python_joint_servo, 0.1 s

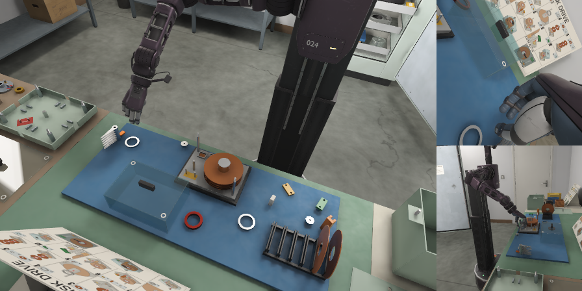R joints 65 86 -97 87 81 -20 -10, 432 -505 147, 4 -23 -97, 97 23 -2, 13, tips 13 27 104, 20 52 106, 5 52 105, -8 34 55, -18 33 49. Torso joints 827. Base. Camera 987 -20 799, -63 -22 -74, -37 93 5
arm.servo_j([1.127, 1.508, -1.686, 1.514, 1.421, -0.350, -0.179])
arm.gripper.move(0.013)
arm.move_thumb(0.013, 0.027, 0.104)
arm.move_index(0.020, 0.052, 0.106)
arm.move_middle(0.005, 0.052, 0.105)
arm.move_ring(-0.008, 0.034, 0.055)
arm.move_little(-0.018, 0.033, 0.049)
torso.move(0.827)
base.move(0.000, 0.000, 0.000)

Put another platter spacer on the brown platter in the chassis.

arm.servo_j([1.202, 1.459, -1.800, 1.352, 1.708, -0.320, -0.220])
arm.move_middle(0.005, 0.052, 0.106)
